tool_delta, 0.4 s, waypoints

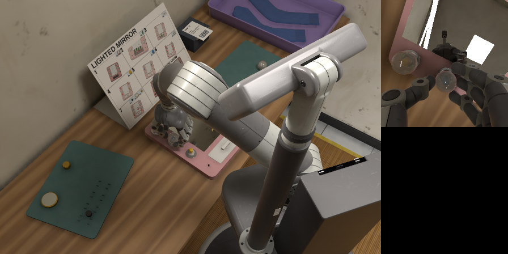R -70 1206 825, 0 100 0, 97 0 -23, 36, tips 0 -28 176, 30 20 176, 0 31 179, -30 20 176. Base. Camera 1270, 0 81 58, 100 0 0

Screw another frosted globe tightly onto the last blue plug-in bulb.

R500502500500500598485t500511496i500500500m500487497r500500500 B500500500
